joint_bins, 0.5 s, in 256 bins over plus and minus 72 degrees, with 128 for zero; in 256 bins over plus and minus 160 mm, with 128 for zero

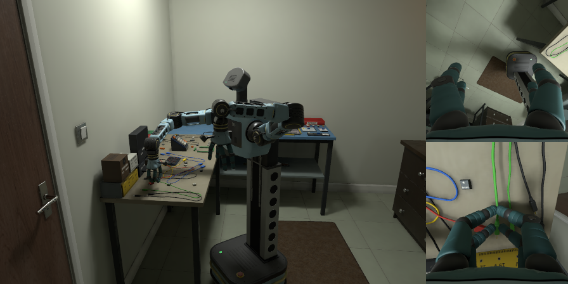R joints 87 37 -99 85 89 -78 4, 533 -179 853, -1 2 -100, 71 70 0, 0, tips 19 -5 129, 19 5 129, -19 10 130, -19 -10 130. L joints -5 121 22 102 123 -96 111, 410 368 1136, 0 0 -100, -1 -100 0, 112, tips 19 66 131, 19 -66 131, -19 -66 131, -19 66 131. Torso joints 669. Base. Camera 977 1369 1600, -44 -84 -31, -88 47 -1

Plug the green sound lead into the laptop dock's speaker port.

147 150 132 144 136 111 118 0 128 129 126 128 126 125 128 126 125 128 130 125 128 128 128 128 128 128 128 255 128 128 128 128 128 128 128 128 128 128 128 128 128 128 128 128
